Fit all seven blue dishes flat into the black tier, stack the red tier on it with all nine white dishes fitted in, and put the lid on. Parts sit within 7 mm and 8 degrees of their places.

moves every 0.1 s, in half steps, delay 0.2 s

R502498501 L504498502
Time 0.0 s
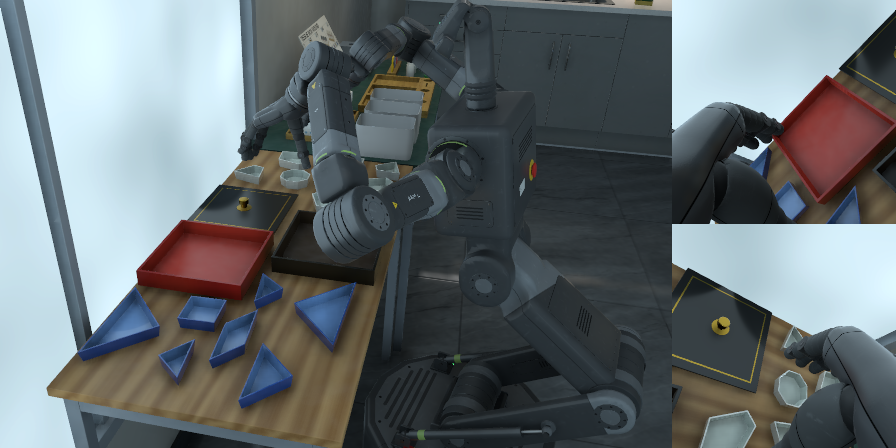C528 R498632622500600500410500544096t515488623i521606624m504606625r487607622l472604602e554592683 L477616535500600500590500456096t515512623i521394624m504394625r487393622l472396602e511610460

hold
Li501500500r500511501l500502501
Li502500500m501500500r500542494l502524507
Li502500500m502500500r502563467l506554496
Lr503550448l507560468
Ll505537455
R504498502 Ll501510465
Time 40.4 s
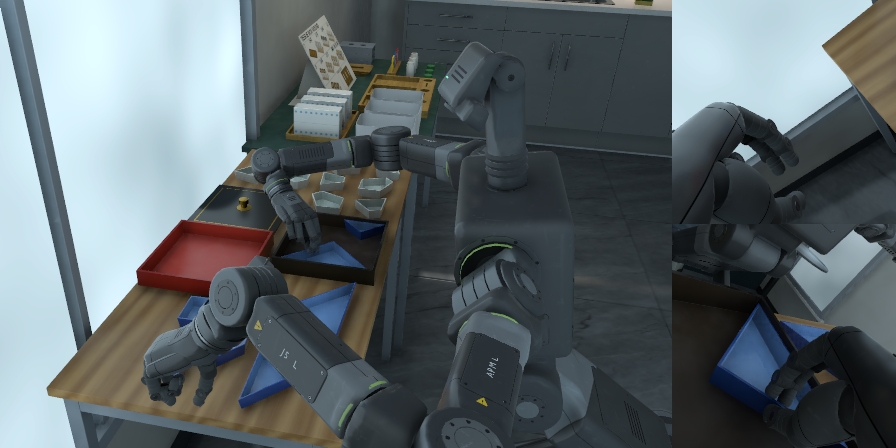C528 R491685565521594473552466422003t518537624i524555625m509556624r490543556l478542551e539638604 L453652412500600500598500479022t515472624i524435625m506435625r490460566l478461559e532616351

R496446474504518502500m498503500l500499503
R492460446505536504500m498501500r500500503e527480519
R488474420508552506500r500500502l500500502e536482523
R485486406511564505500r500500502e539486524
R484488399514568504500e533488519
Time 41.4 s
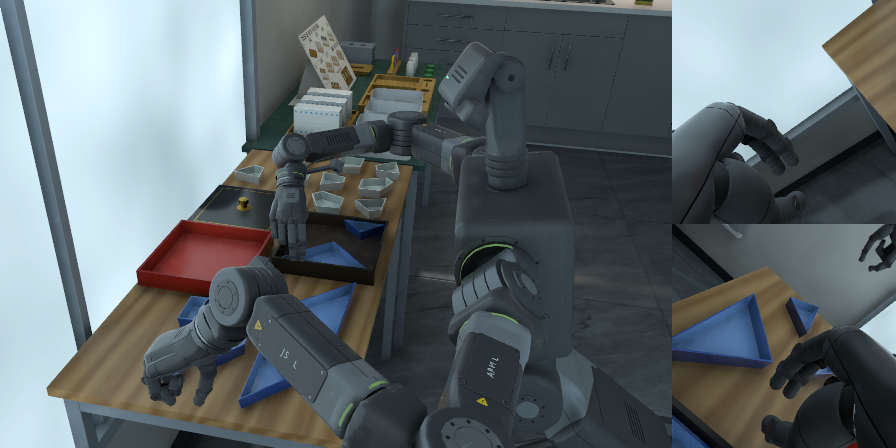C528 R485672537502598479495480402023t515528624i523566625m506566625r490541566l478540559e548630610 L453652412500600500598500479022t515472624i524435625m506435625r490460566l478461559e532616351

R483498407509560500500
R483500411510558498500
R483504411511558496500e422484445
R484506409509558495500e413502430
R479506405507562494500
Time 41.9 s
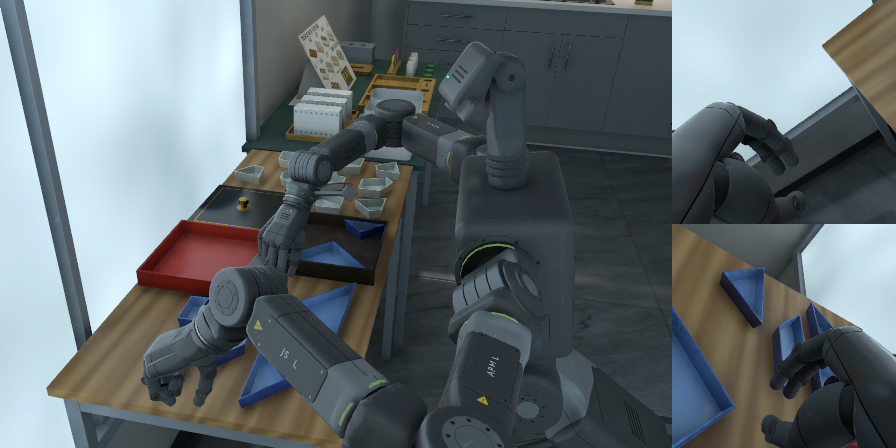C528 R480672515496599490447490416023t515528624i523566625m506566625r490541566l479539560e538622605 L453652412500600500598500479022t515472624i524435625m506435625r490460566l478461559e532615351

R478508402508566493500
R476510397508570493500
R478512398509568491500
R478514398507568490500e421500348
R478514402505566489500e438500345
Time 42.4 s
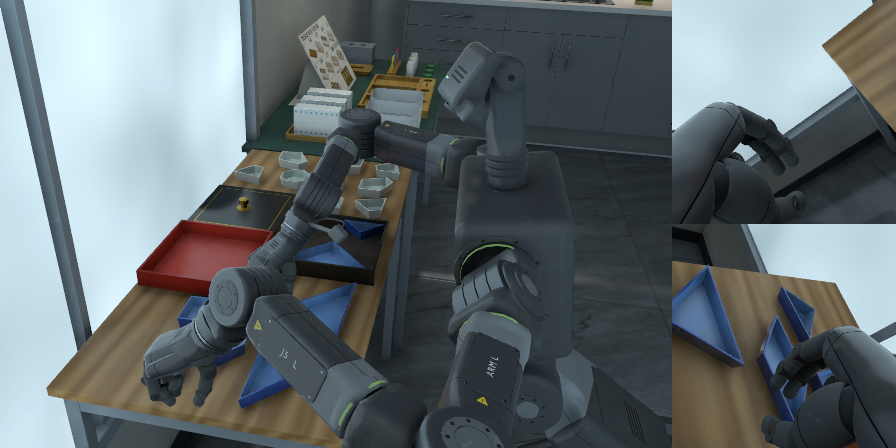C528 R475675493500600498413499451023t515528624i523566625m506566625r490541566l479539560e516622583 L453652412500600500598500479022t515472624i524435625m506435625r490460566l478461559e532615351

R479516405503566488500e454504348
R482514413502560490500
R486512430501550492500
R491508452501534494500
R497504477499518497500
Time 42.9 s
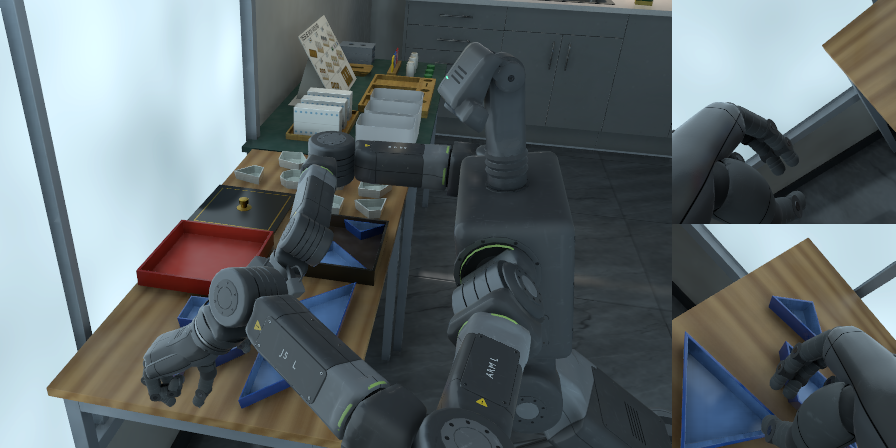C528 R470679470510600499401510502023t515528624i523566625m506566625r490541566l479539560e502624549 L453652412500600500598500479022t515472624i524435625m506435625r490460566l478461559e532615351

hold
hold
hold
hold
hold
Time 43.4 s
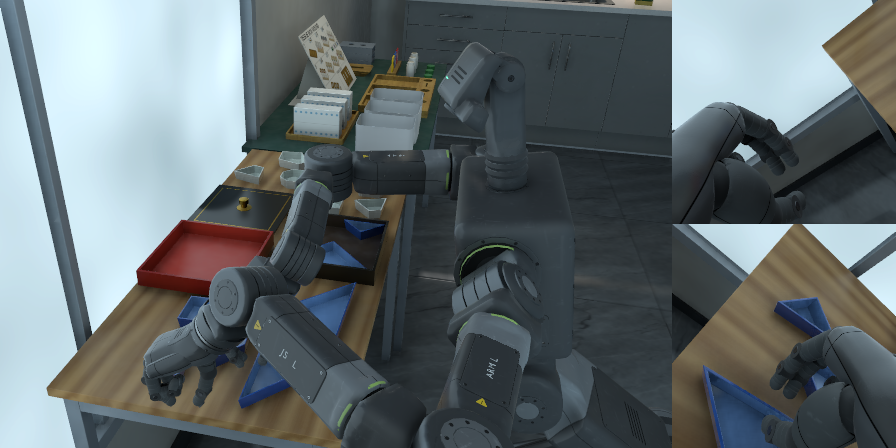C528 R469680464512599498402513518023t515528624i523566625m506566625r490541566l479539560e502625539 L453652412500600500598500479022t515472624i524435625m506435625r490460566l478461559e531615351

R502510501t500504500i500496500m500496500
R501522503
R501530503t500504500i500496500m500495500
R502528501t500503500i500496500m500495500e502528496
R502522501t499503500i500496500m500495500e503532497
R504516502t499503500i500495500m500495500e503530497
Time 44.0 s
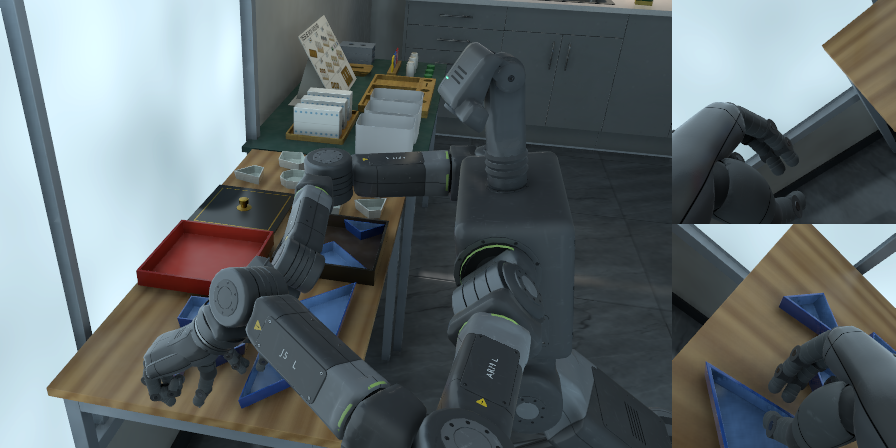C528 R469684464512599498402512518014t516532624i524561625m506561625r490541566l479539560e502627539 L453652412500600500598500479022t515472624i524435625m506435625r490460566l478461559e531615351

Rt500503500i500495500m500495500e502518496
R502502501t500504500i500495500m500495500
Rt500504500i500495500m500495500
R502498501t500504500i500495500
Rt501504499i499498499m500498499r500500499l500500499
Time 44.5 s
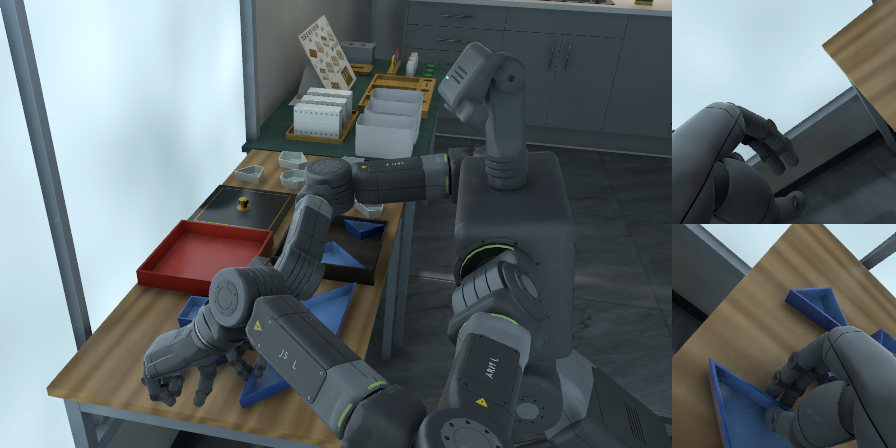C528 R469687464512599498402512518002t515537624i524554625m506553625r490541566l479539560e502633539 L453652412500600500598500479022t515472624i524435625m506435625r490460566l478461559e531615351

Rt502513495i498495497m499494496r500500497l500500498
Rt502521491i498492495m499491494l501500497
Rt502521491i498491496m499490494r500500497
R501494503500498500500i498489496m499490495r500500497l501501497
R503476508500494500500r500500497
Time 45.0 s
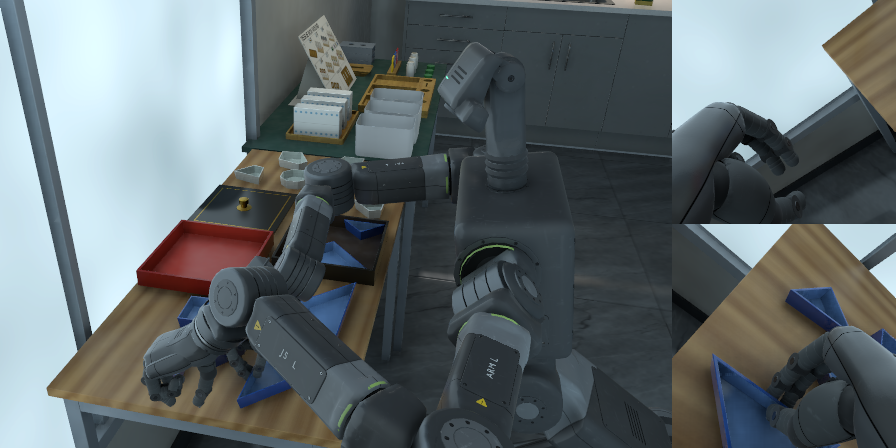C528 R469687463512599498402512518000t515539624i524553625m506552625r490541564l479539557e502633539 L453652412500600500598500479022t515472624i524435625m506435625r490460566l478461559e531615351

R505456518500486500500r500500497l500500498
R507438534500472500500r500500497l500500498
R511434549500460500500
R513446563499446497500r500501497l500501498
R516466571499438497500e522482602
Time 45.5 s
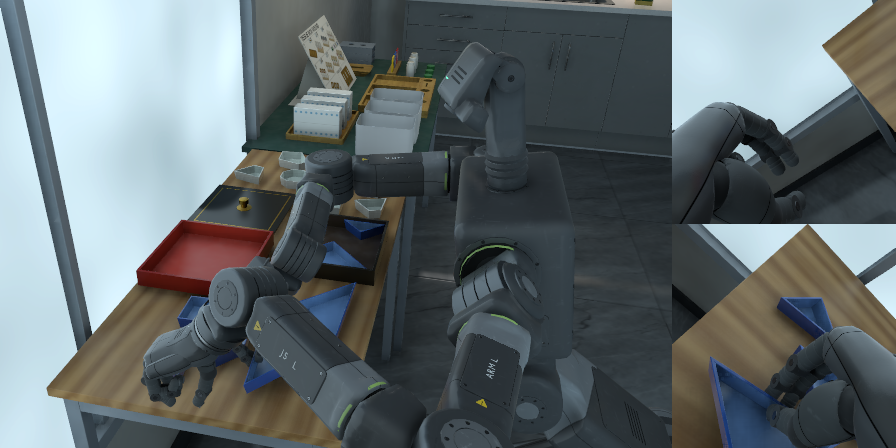C528 R469680467512599500401512506000t515539624i524552625m505552625r490540559l479539554e502629543 L453652412500600500598500479022t515472624i524435625m506435625r490460566l478461559e531615351

R516480577500434496500
R516482577501432498500r499501499l500501499
R516484577501432498500
R517486578501430498500
R517488578502432496500r500501499l500501499
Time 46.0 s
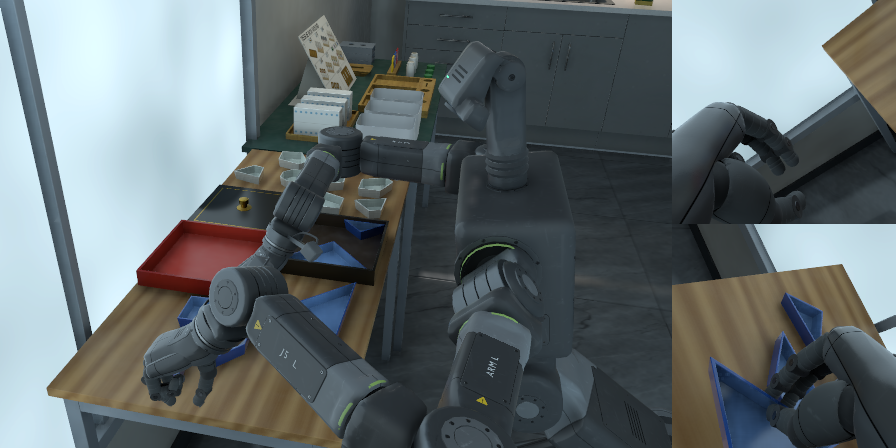C528 R473673484512599506411514457000t515539624i524552625m505552625r490542557l479541552e508626567 L453652412500600500598500479022t515472624i524435625m506435625r490460566l478461559e532615351

R517490580502432496500
R515492579501432498500
R517496580501430498500
R517498580503430499500
R519500579503430499500e532504536
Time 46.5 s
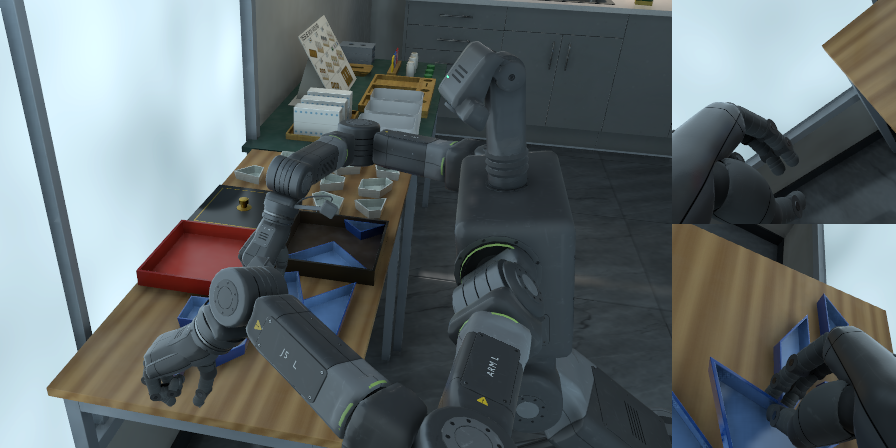C528 R476671503509599513447516417000t515539624i524552625m505552625r490543556l478542551e518627585 L453652412500600500598500479022t515472624i524435625m506435625r490460566l478461559e532615351

R517500578503430499500
R518502581503430499500
R517504580503430499500
R517506580502432501500
R517508578502432501500
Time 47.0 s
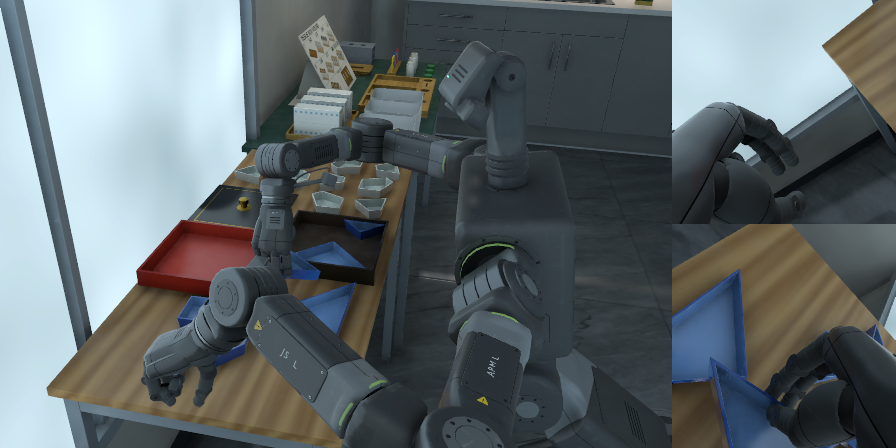C528 R480671522500598518500518402000t515539624i524552625m505552625r490543556l478542551e526629594 L453652412500600500598500479022t515472624i524435625m506435625r490460566l478461559e532615351

R517508574502436501500
R514508561503446499500
R512506547502458501500
R507504527502476501500
hold
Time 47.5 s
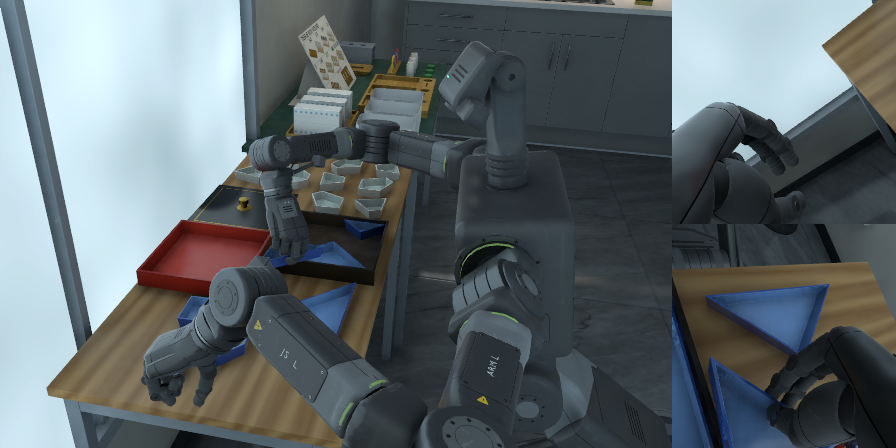C528 R483673538491598516547518414000t515539624i524552625m505552625r490543556l478542551e530631598 L453652412500600500598500479022t515472624i524435625m506435625r490460566l478461559e532615351

hold
hold
B500499500
B500492500
B500480500
L504494506500500500500 B500465500
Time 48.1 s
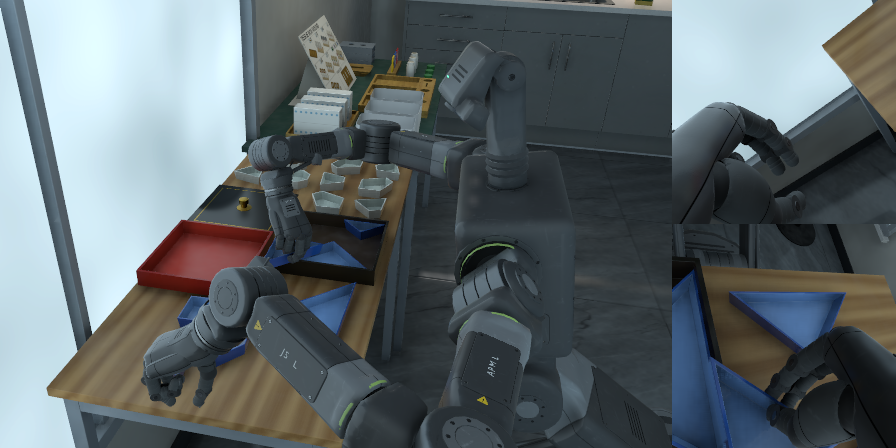C528 R483674540490598516553519418000t515539624i524552625m505552625r490543556l478542551e531632598 L453652412500600500598500479022t515472624i524435625m506435625r490460566l478461559e532615351

B500452500
R503498508 B500442500
B500438500
L501500498 B500436500
B500439501
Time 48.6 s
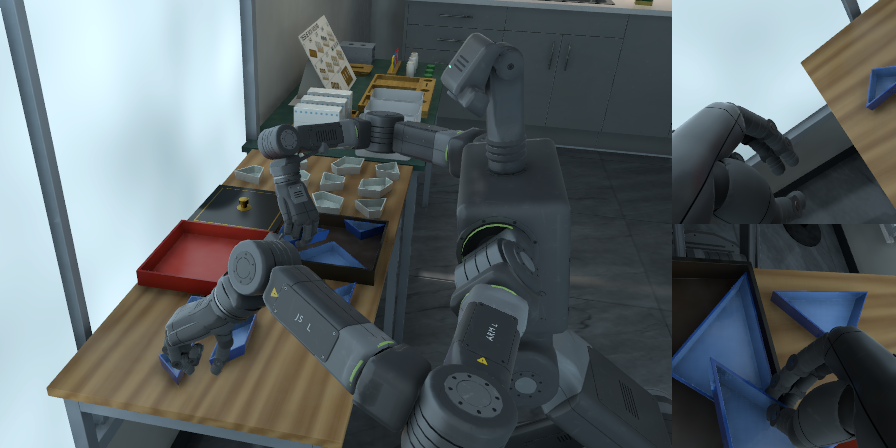C528 R487674559490598516553519417000t515539624i524552625m505552625r490543556l478542551e535632617 L457652431500600500598500479022t515472624i524435625m506435625r490460566l478461559e535615369

B500446500
B500455500
B500468500
B500484500
hold
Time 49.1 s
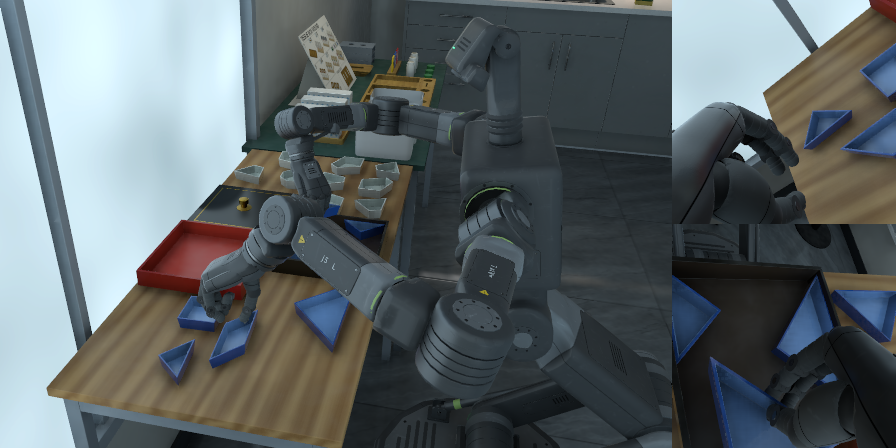C528 R493674588490598516553519417000t515539624i524552625m505552625r490543556l478542551e541632646 L464652460500600500598500479022t515472624i524435625m506435625r490460566l478461559e542615398

hold
Rt501520491i496489495
hold
hold
hold
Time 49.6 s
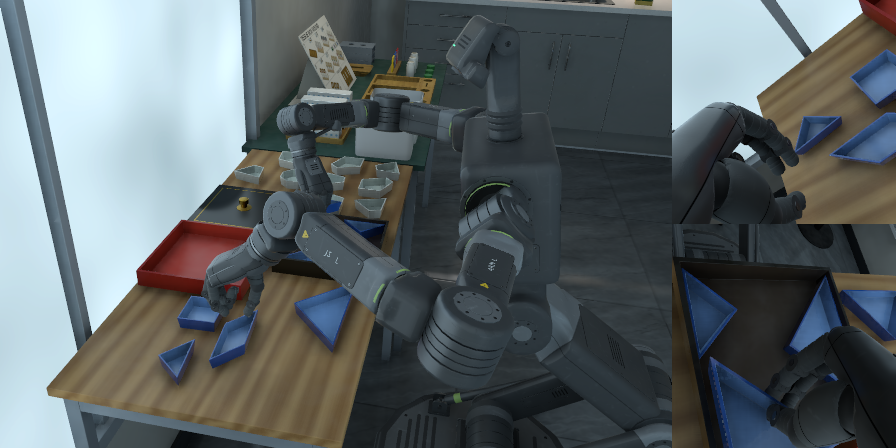C528 R494674591490598516553519418000t515539624i524552625m505552625r490543556l478542551e541632649 L464652463500600501598500479022t515472624i524435625m506435625r490460566l478461559e543615402

hold
hold
R502508501490496493500
R502518501483494488500
R501530503486494487500
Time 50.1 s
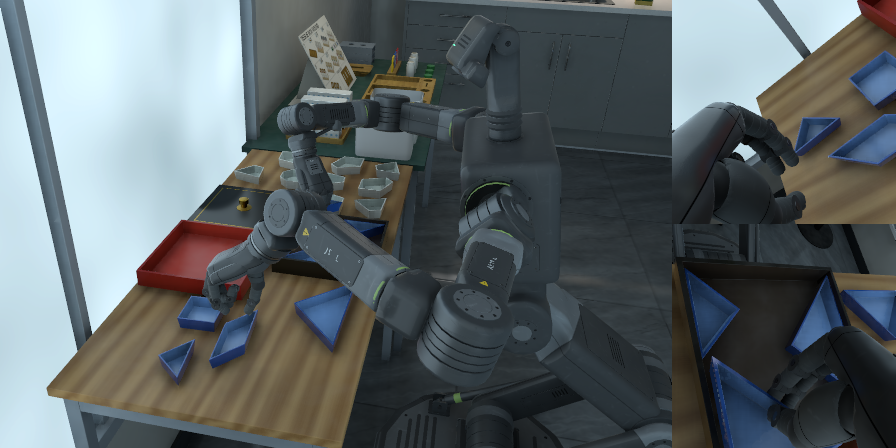C528 R494674592490598516553519417000t514539623i522552625m505551625r490543556l478542551e542632650 L464652464500600500598500479022t515472624i524435625m506435625r490460566l478461559e543615402

R502534501
R502534501
R504530502
R504524502499500502500
R502522501
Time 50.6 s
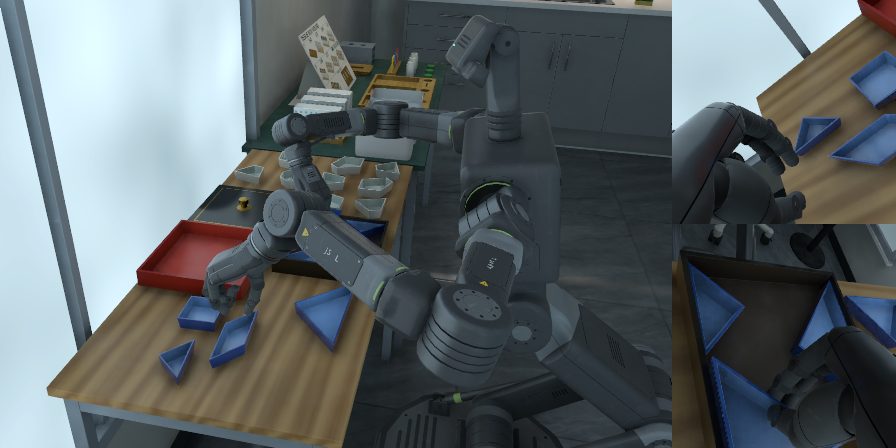C528 R494681591496600508557509418000t514539623i522552625m505551625r490543556l478542551e541636648 L464652464500600500598500479022t515472624i524435625m506435625r490460566l478461559e543615402

R502516501
R502510501
R502504501
hold
hold
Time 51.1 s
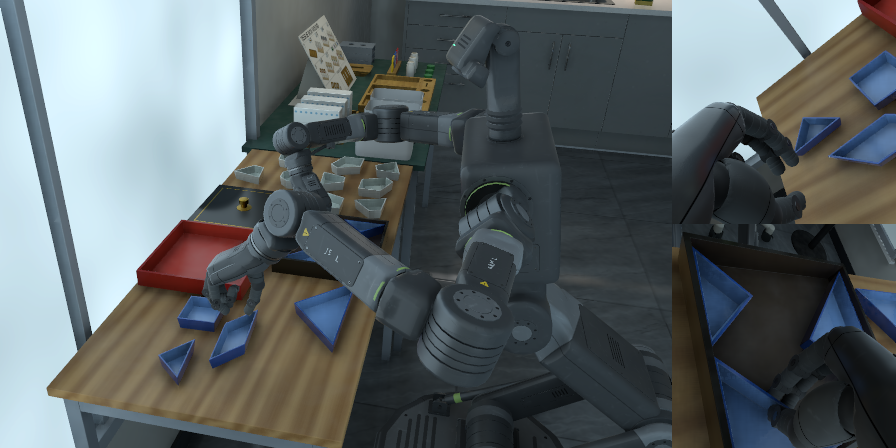C528 R494686591496600508557509418000t514539623i522552625m505551625r490543556l478542551e542639648 L464652464500600500598500479022t515472624i524435625m506435625r490460566l478461559e543615402

hold
Rt500510497i500495498m500495498 L503508517500498504500
R504496502t500501500i500499500m500499500 L504520535501498507500
Rt500499500i500501500m500501500 L506540555501496512500
R501494503t500499500i499502500m500502500 L505556568502494514500
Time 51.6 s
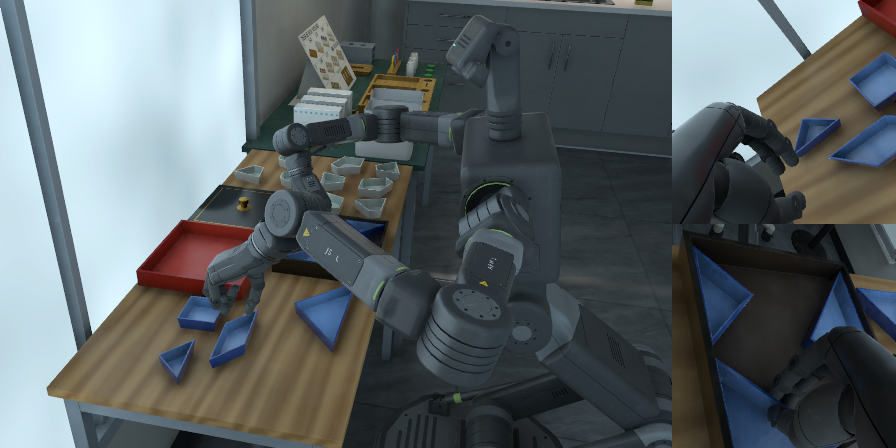C528 R494686591495600508557509418000t514538624i523552625m505552625r490543556l478542551e542639648 L464653465499600501598502480022t515472624i524435625m506435625r490460566l478461559e543615402

Rt500499499i500502499m500502499 L505570577502492516500
R502490501t500498500i499503500m500503500 L507576578503492517500
R504476502t500492500i500510500m500510500r500500503l500498503 L506578575503494517500
R503458503498502499500i501510500m500510500r500499504l500499503 L506574569504494515500
R504446511498514499500t501494500m501508500r500498507l501498506 L506560555503496512500
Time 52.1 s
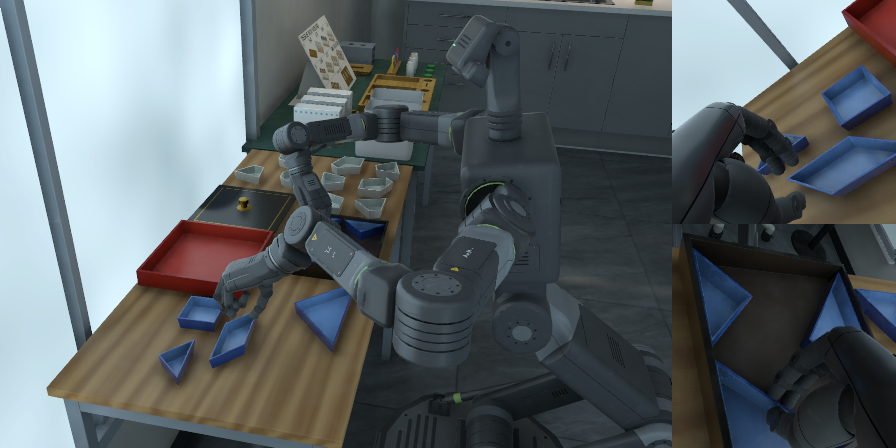C528 R494685591495600508557509418005t514536624i522556625m505556625r490543556l478542551e542639648 L464668481487599502598513485022t515472624i524435625m506435625r490460566l478461559e534612406

R504444521498526499500l500500504e521472522 L505544542502496510500
R509448535498544499500r500500503l500500503e540472538 L503524523
R508456545498558499500r500500502l500500502e555476544
R509462552498566499500t500500501r500500502
R509462552497566501500
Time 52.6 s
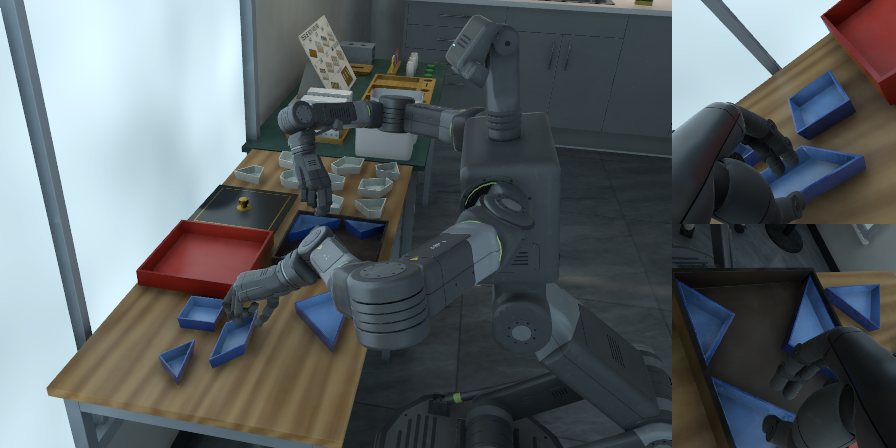C528 R495673596498600508539508408022t515528624i523565625m506565625r490541563l478540557e546633652 L465680491479598503597521488022t515472624i524435625m506435625r490460566l478461559e521613414

R509464552497566501500i501500500r500500502l501500501
R509466552497566501500
R509466552497566501500l500499501
R509466552497568501500l500499501
R509468552497568501500
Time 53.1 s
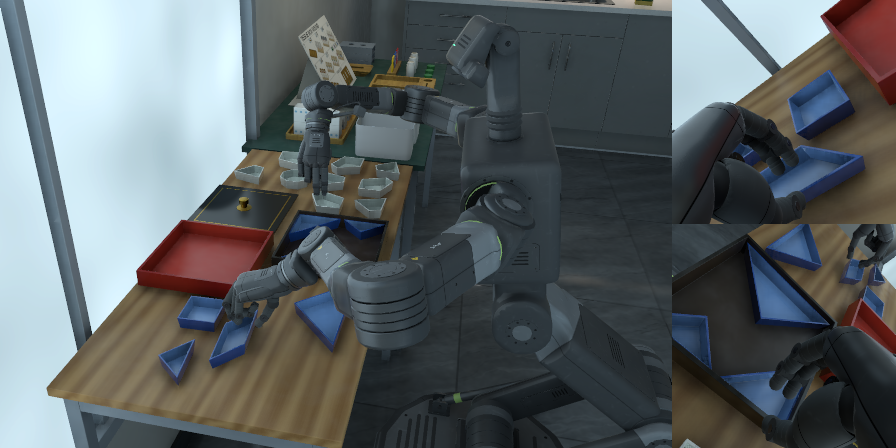C528 R497665608501600506486506401022t515528625i524565625m506565625r490541566l479540559e562630663 L465680491479598503597521488022t515472624i524435625m506435625r490460566l478461559e521614414

R509472552497568501500e572478521
R512474551499566502500e571478517
R512476551499566502500
R510476551499566502500
R509480552499566502500
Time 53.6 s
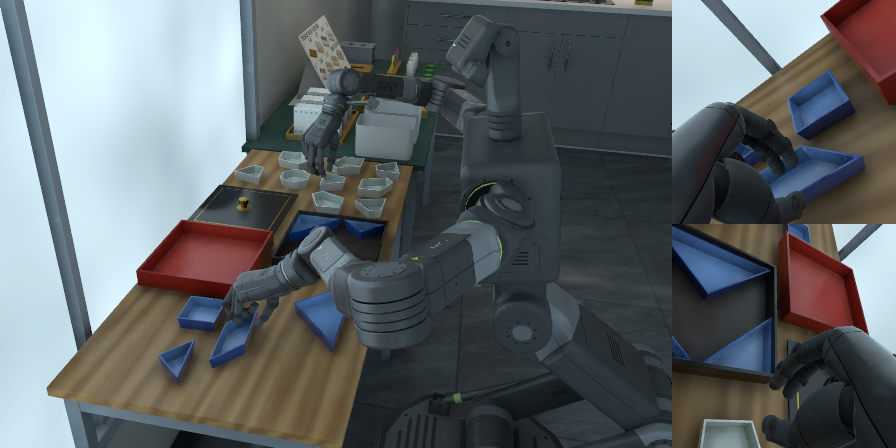C528 R499659620503600503437504423022t515529625i524565625m506565625r490541566l479539560e579626668 L465680492479598503597521488022t515472624i524435625m506435625r490460566l478461559e521614414

R510480551499566502500
R510480551498566504500
R510482551498568504500
R510484551501566503500
R511484549501566503500
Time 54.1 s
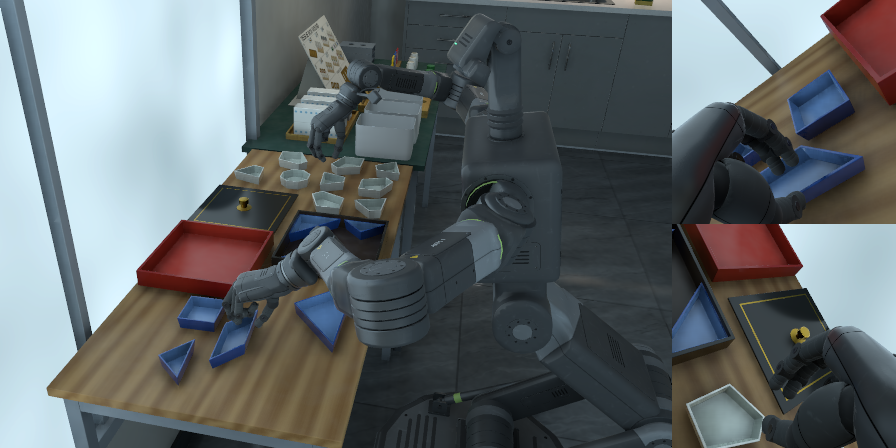C528 R501654633502600500406502467022t515529625i524565625m506565625r490541566l479539560e592623670 L465680492479598503597521488022t515472624i524435625m506435625r490460566l478461559e521613415

R510486546501562503500
R509490539499552502500
R507496527500538500500
R504498515500522500500
hold
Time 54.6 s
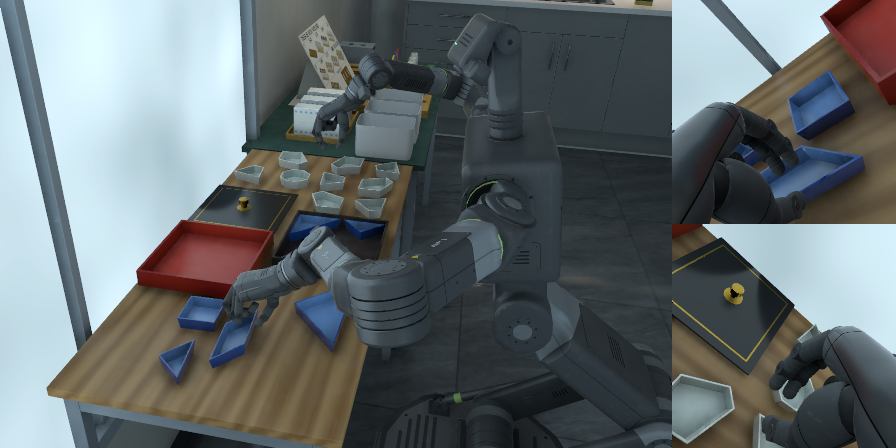C528 R503652643500600499401500515022t515529625i524565625m506565625r490541566l479539560e598622670 L465680492479598503597521488022t515472624i524435625m506435625r490460566l478461559e521613415

hold
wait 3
R501498498 L500498496
hold
hold
hold
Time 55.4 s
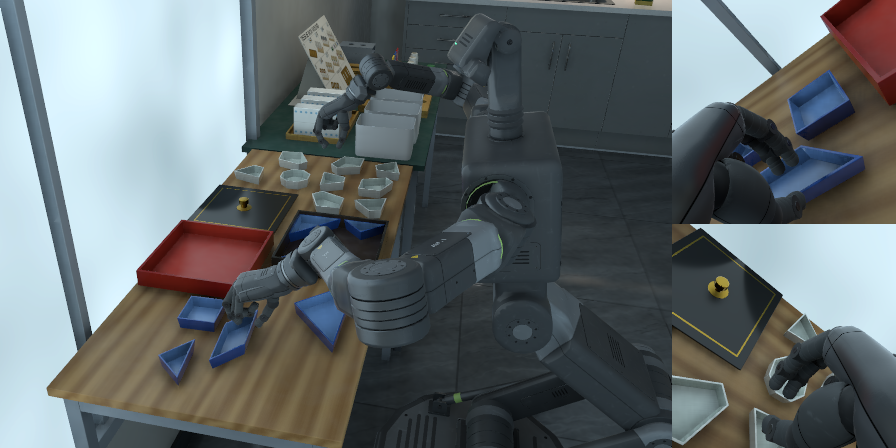C528 R503652645500600499402500521022t515529625i524565625m506565625r490541566l479539560e598622670 L465680491479598503597521488022t515472624i524435625m506435625r490460566l478461559e521613415

L501512498t500498500i500502500m500502500
L501524498t500496500i500504500m500504500
L503532497m500504500e495522502
L503530499t500496500i500504500m500504500e496524500
L501524498t500497500i500504500m500504500e499526497
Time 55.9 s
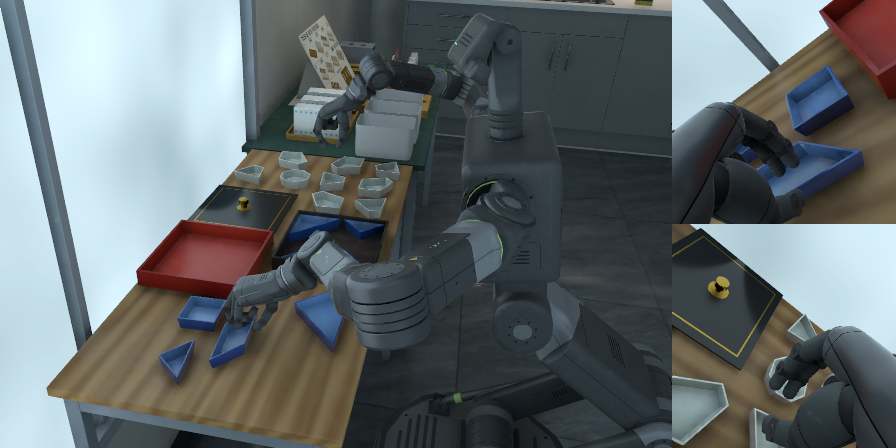C528 R503652645500600499402500521022t515529625i524565625m506565625r490541566l479539560e598622670 L465683491479598503597521488016t515469624i524438625m506438625r490460566l478461559e521614415

L501514498t500497500i500504500m500504500
L501508498t500497500i500504500m500504500
Lt500497500i500504500m500504500
Lt500496500i500505500m500505500
Lt500496500i500505500m500505500
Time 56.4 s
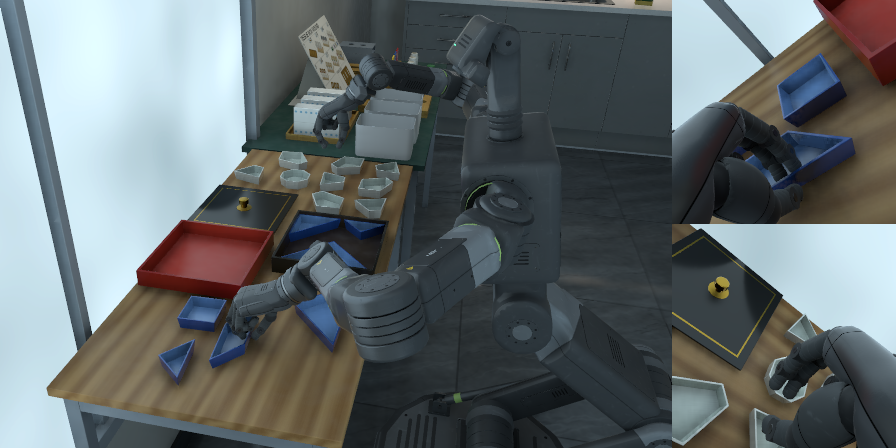C528 R503652645500600499402500521022t515529625i524565625m506565625r490541566l479539560e598622670 L465688491479598503597521488006t515464624i524444625m506444625r490460566l478461559e520618415

Lt500496500
Lt501496499i499502499m500502499
Lt502487495i498505497m499505496r500500498l501500498
L505490504t502479491i497509495m499509494r500500497
L507476514t502479491i497510496l501499497
L511458534499502502500i497511496m499510495r500500497
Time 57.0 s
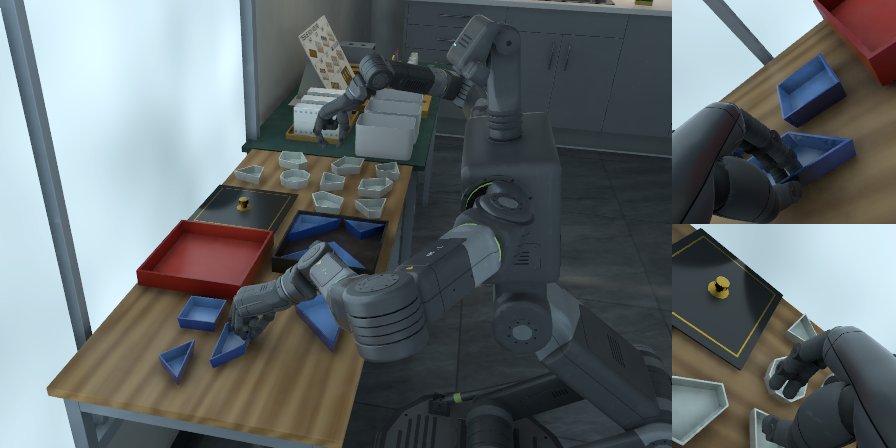C528 R503652645500600499402500521022t515529625i524565625m506565625r490541566l479539560e598622670 L465688491479598503597521488000t515461624i524447625m507447625r490460565l478461559e520619415

R503498499 L518448557500502504500r500500497l501500498
L525444577500502504500r500500497l500500498
L529442587502502505500m499510495r500500497l500500498e439468567
L532446594500504504500e434464582
L533454596499504506500r500499497l500499498e434468589
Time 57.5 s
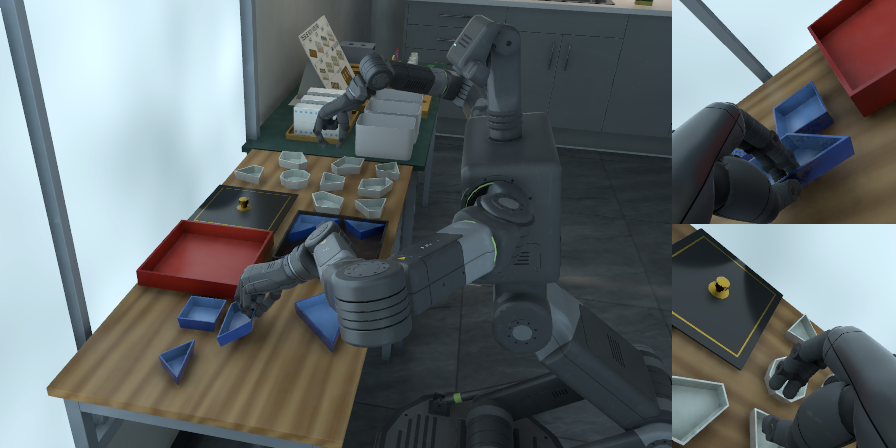C528 R503652644500600499402500521022t515529625i524565625m506565625r490541566l479539560e598622670 L468679500478597503597523487000t515460624i522447625m506448625r490460561l479460555e514616420

L534468601499504506500e433478604
L533480603501502507500e437486616
L534492605502502505500r500499499l500499498e442494623
L536498606502504505500e451502627
L536500606501504507500e461506631
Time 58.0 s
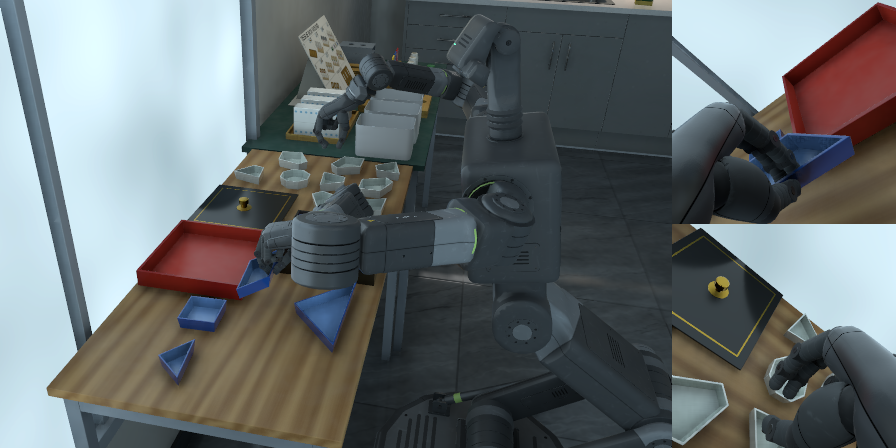C528 R503652645500600499402500521022t515529625i524565625m506565625r490541566l479539560e598622670 L475670523473596504595527485000t515460624i522447625m507448625r490459557l478459552e499609442

L536504604501504507500r499499499e470510629
L536506606503504508500e481514630
L536512606504504506500e490518625
L535514603502504505500e499522620
L534514599502504505500e507524615
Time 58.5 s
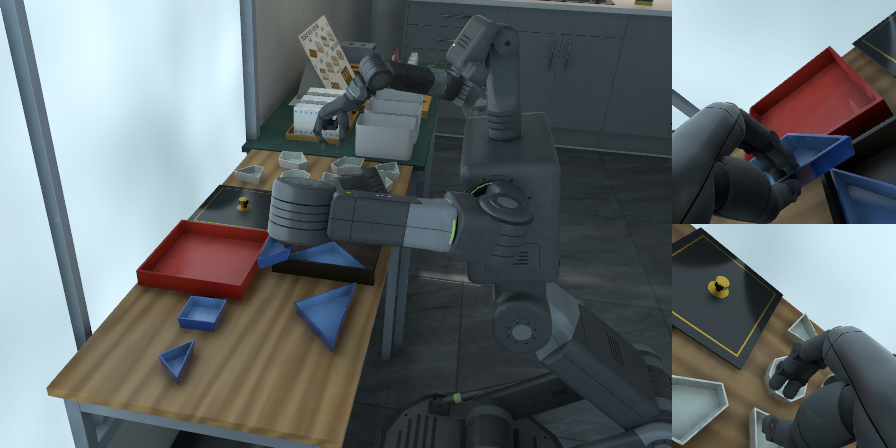C528 R503652645500600499402500521022t515529625i524565625m506565625r490541566l479539560e598622670 L482671549468595505593532482000t515460624i522447625m507448625r490457556l478458551e490610472

L529512586502502505500e511520597
L522510567502502505500
L516506542
hold
L503498503
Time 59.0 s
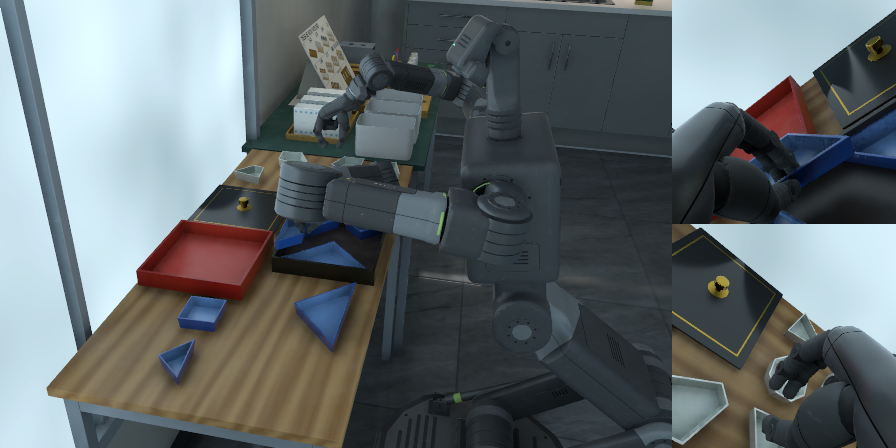C528 R503652645500600499402500521022t515529625i524565625m506565625r490541566l479539560e598622670 L489674571465593507591536481000t515460624i522447625m507448625r490457556l478458551e491615497

hold
hold
R501498498 L499506497500504491500
L495514496498508484500
L495524496498506484500
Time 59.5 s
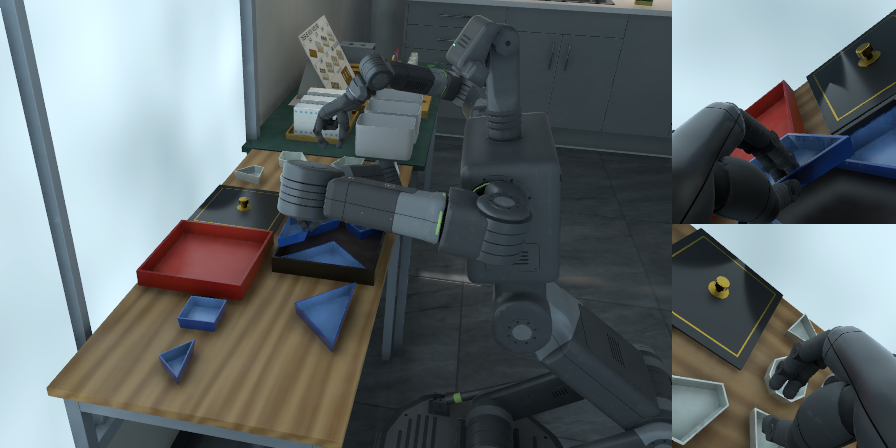C528 R503652645500600499402500521022t515529625i524565625m506565625r490541566l479539560e598622670 L490675574464593508591537481000t515460624i522447625m507448625r490457556l478458551e492616500

L499532497
L501534498e501516507
L503530499t501481492
L502524496
L503520497
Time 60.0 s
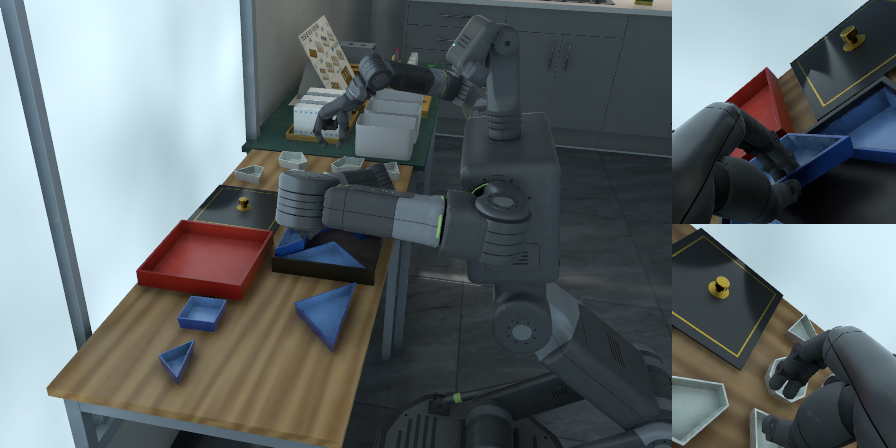C528 R503652645500600499402500521022t515529625i524565625m506565625r490541566l479539560e598622670 L490681574473596508593528477000t515460624i522447625m507448625r490457556l478458551e491620497

L501516498
L501510498
L501504498
hold
hold
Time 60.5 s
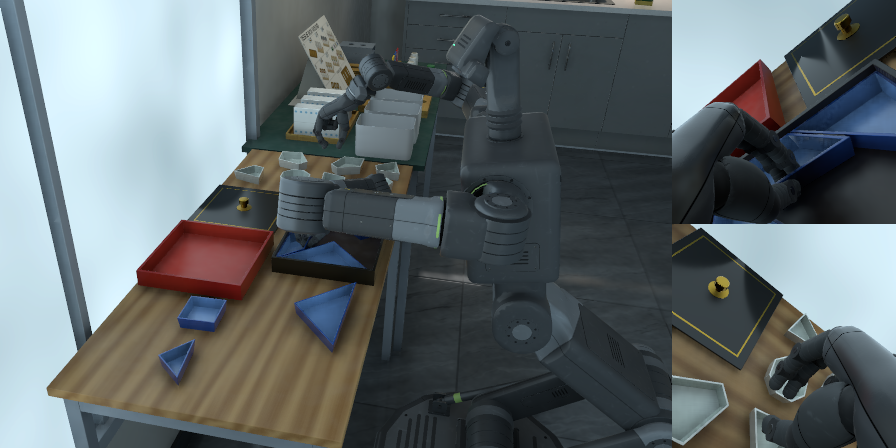C528 R503652645500600499402500521022t515529625i524565625m506565625r490541566l479539560e598622670 L490686574473596508593529477000t515460624i522447625m507448625r490457556l478458551e491622497

Lt500490496i500505498m499505497
L501498498t500501500i500501500m500501500
L501496498i500499500m500499500
Lt500501500i499498500m500498500
L501494498t500501500i500498500m500498500
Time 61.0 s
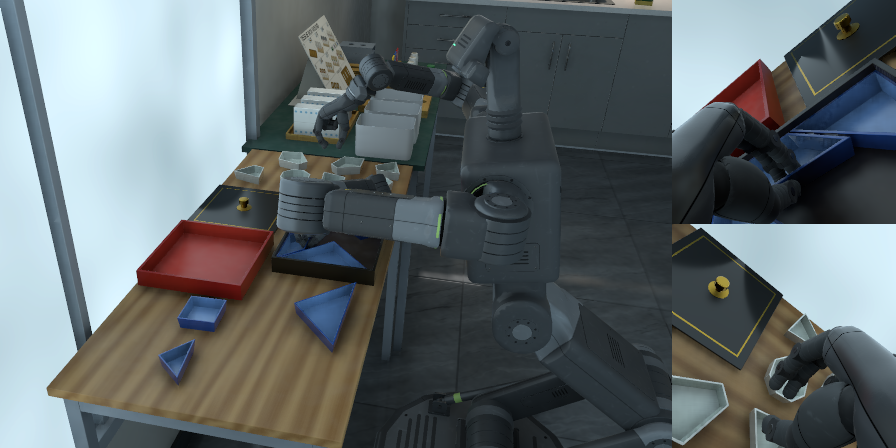C528 R503652645500600499402500521022t515529625i524565625m506565625r490541566l479539560e598622670 L490686574472596508593529477000t514461624i523447626m506447625r490457556l478458551e491622497

L501490498t500502500i500497500m500497500
L501474498t500509500i500491500m500491500r500500503l500501503
L502456496t500509500i500490500m500490500r500501504
L497444488500498500500t500506500i501493500r500502507l501502506e499464487
L488444473499494497500i501497500l500501503e498462475
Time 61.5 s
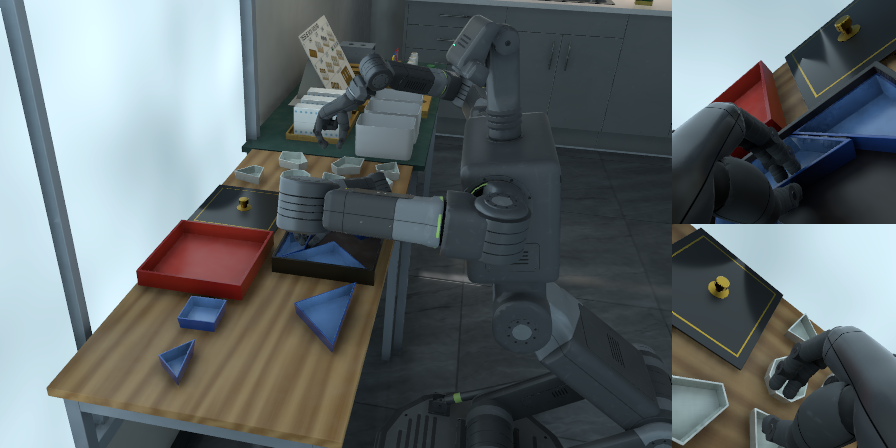C528 R503652645500600499402500521022t515529625i524565625m506565625r490541566l479539560e598622670 L490685574472596508593529477008t514465624i523442626m507442625r490457557l478458551e491622497

L470456445498486495500r500499503l500500503e493468448
L454470418498480490500r500500502l500500502e491480423
L442480399499476488500r500500502e493486405
L438484393499474488500r500501502e499488401
L439486391499474488500l501500501e505490406
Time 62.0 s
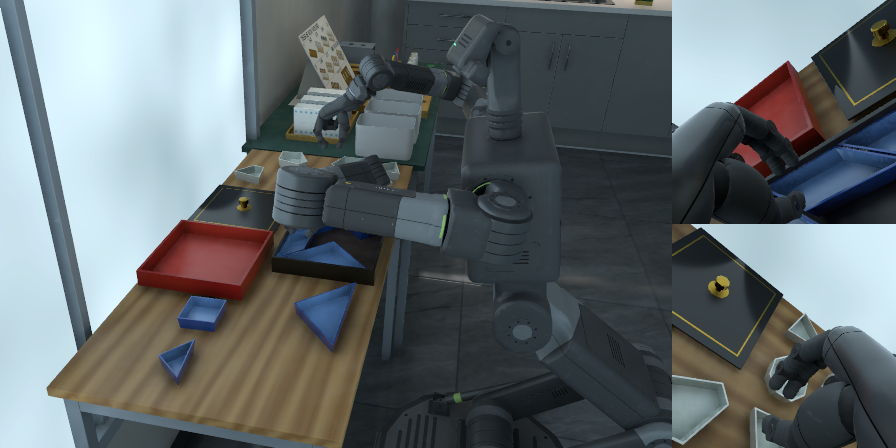C528 R503652645500600499402500521022t515529625i524565625m506565625r490541566l479539560e598622670 L485674565475597505595526484022t514472624i523435626m507435625r490459564l478460557e490614488

L440486394499472488500e509492407
L440490394499472488500e513496407
L438492393500472489500l500501501e519498410
L439496391500474489500e522500411
L441498392501474487500e525504415
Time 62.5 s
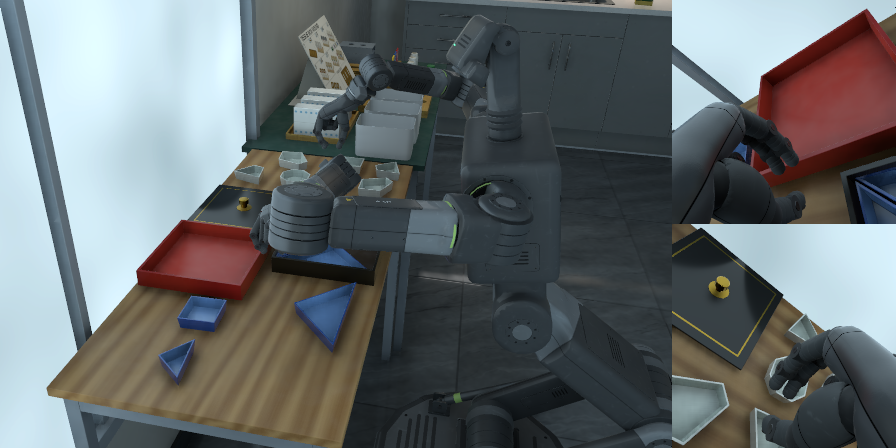C528 R503652645500600499402500521022t515529625i524565625m506565625r490541566l479539560e598622670 L471671540484599500599516505022t514472624i523435626m507435625r490460566l479460559e491612464

L439500391501474487500e527504425
L438502393503474488500e529504430
L439506391502474490500e530508434
Re500496500 L440512390502472490500e528510442
L439514391504472491500e527512451
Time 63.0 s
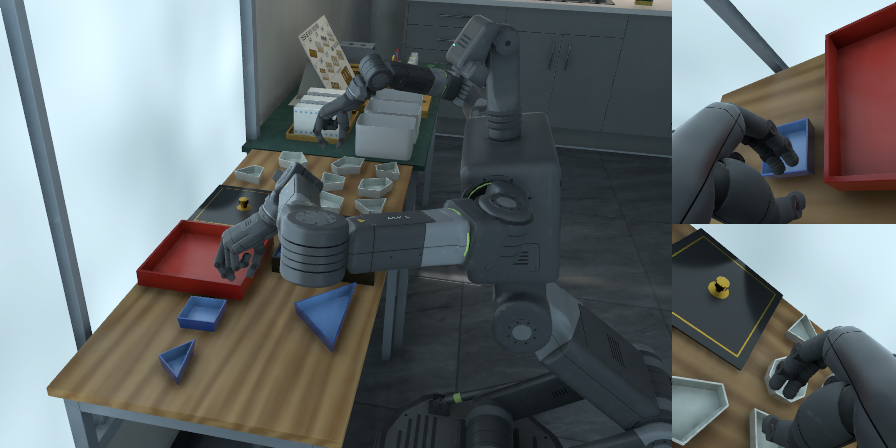C528 R503652645500600499402500521022t515529625i524565625m506565625r490541566l479539560e598622670 L456671515494600499596506526022t514472624i523435626m507435625r490460566l478461560e497613445

L441516392505472489500e526510457
L441518392505474489500e523512464
L441518392504474491500e520510470
L442520395506476492500
L446520401506476492500
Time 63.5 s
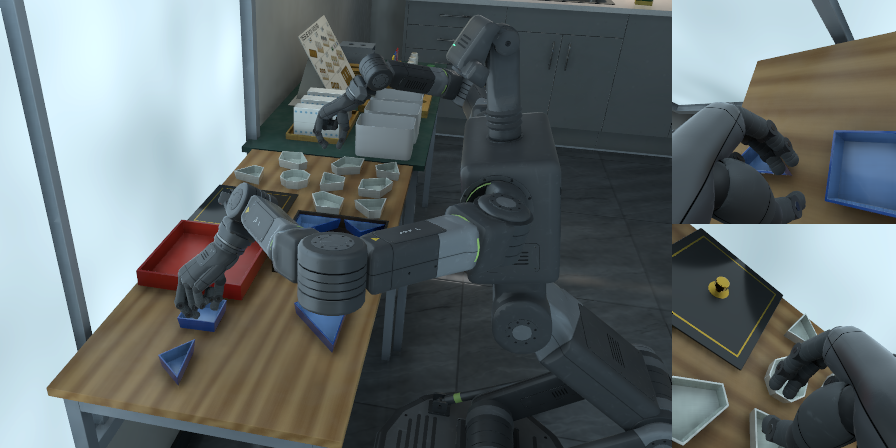C528 R503652644500600499402500521022t515529625i524565625m506565625r490541566l479539560e598621670 L442675490504600502588496547022t514472624i523435626m507435625r490460566l478461560e503615433

L454514418505480494500
L468512440502484495500
L484504467
L495500487500496500500
hold
